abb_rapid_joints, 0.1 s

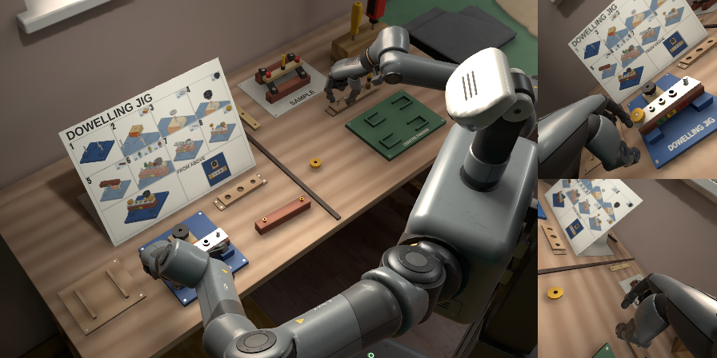R joints -27 63 21 135 55 -67 23, 442 -399 125, 0 0 -100, 100 6 0, 14, tips 17 25 123, 25 67 125, 6 44 75, -13 40 67. L joints 90 88 -115 123 49 -26 57, 558 242 83, 0 0 -100, -92 39 0, 21, tips 16 -20 123, 26 -71 125, 6 -44 75, -13 -40 66. Torso joints 656. Base. Camera 56 770 1226, 29 -58 -76, -89 -46 1
T_ROB_R: MoveAbsJ [-26.7,63.2,21.0,135.3,55.4,-66.8,23.3], vmax, fine, tool0;
T_ROB_R: g_MoveTo 13.7;
T_ROB_R: Set_thumb [16.8,25.5,123.2];
T_ROB_R: Set_index [25.3,67.1,124.8];
T_ROB_R: Set_middle [5.6,44.1,74.5];
T_ROB_R: Set_ring [-13.1,40.1,66.5];
T_ROB_L: MoveAbsJ [89.6,87.8,-115.4,122.5,49.2,-25.6,56.7], vmax, fine, tool0;
T_ROB_L: g_MoveTo 20.6;
T_ROB_L: Set_thumb [16.4,-20.3,123.5];
T_ROB_L: Set_index [25.7,-71.1,124.6];
T_ROB_L: Set_middle [5.6,-43.6,74.6];
T_ROB_L: Set_ring [-13.1,-39.9,66.3];
Set_torso [655.6];
Set_base [0.0,0.0,0.0];

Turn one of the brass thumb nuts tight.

T_ROB_R: MoveAbsJ [-26.9,63.1,21.2,135.6,55.4,-66.9,23.3], vmax, fine, tool0;
T_ROB_R: g_MoveTo 13.6;
T_ROB_R: Set_thumb [17.0,24.7,123.1];
T_ROB_R: Set_index [25.6,66.7,124.8];
T_ROB_R: Set_middle [5.6,43.9,74.1];
T_ROB_R: Set_ring [-13.3,40.1,66.1];
T_ROB_L: MoveAbsJ [89.9,84.9,-114.7,121.5,48.3,-26.8,59.4], vmax, fine, tool0;
T_ROB_L: g_MoveTo 20.7;
T_ROB_L: Set_thumb [16.5,-20.3,123.5];
T_ROB_L: Set_index [25.7,-72.1,124.6];
T_ROB_L: Set_middle [5.6,-43.6,74.2];
T_ROB_L: Set_ring [-13.2,-40.2,66.0];
Set_base [-0.1,0.0,0.0];
